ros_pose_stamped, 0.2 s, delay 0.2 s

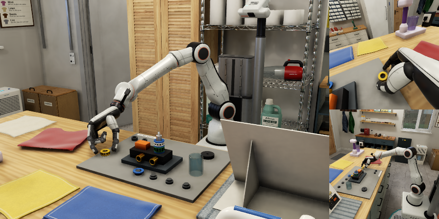R 734 -265 37, 45 46 -76, 71 -71 0, 31, tips 21 30 177, 22 103 178, 9 61 105, -14 57 94, -31 55 85. Base. Camera 1719 571 578, -84 -47 -29, -48 88 -2
pose: {position: {x: 0.7343, y: -0.2647, z: 0.0372}, orientation: {x: -0.868, y: -0.360, z: -0.317, w: 0.133}}
gripper: {position: 0.0309}
thumb: {thumb_x: 0.0212, thumb_y: 0.0301, thumb_z: 0.1768}
index: {index_x: 0.0217, index_y: 0.1033, index_z: 0.1782}
middle: {middle_x: 0.0088, middle_y: 0.0613, middle_z: 0.1049}
ring: {ring_x: -0.0140, ring_y: 0.0570, ring_z: 0.0938}
little: {little_x: -0.0306, little_y: 0.0551, little_z: 0.0847}
base: {forward: 0.0000, left: 0.0000, turn_left: 0.000}

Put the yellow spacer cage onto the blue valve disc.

pose: {position: {x: 0.7334, y: -0.2654, z: 0.0323}, orientation: {x: -0.868, y: -0.358, z: -0.319, w: 0.130}}
gripper: {position: 0.0314}
thumb: {thumb_x: 0.0213, thumb_y: 0.0305, thumb_z: 0.1768}
index: {index_x: 0.0216, index_y: 0.1028, index_z: 0.1781}
middle: {middle_x: 0.0084, middle_y: 0.0616, middle_z: 0.1044}
ring: {ring_x: -0.0141, ring_y: 0.0572, ring_z: 0.0935}
little: {little_x: -0.0303, little_y: 0.0552, little_z: 0.0848}
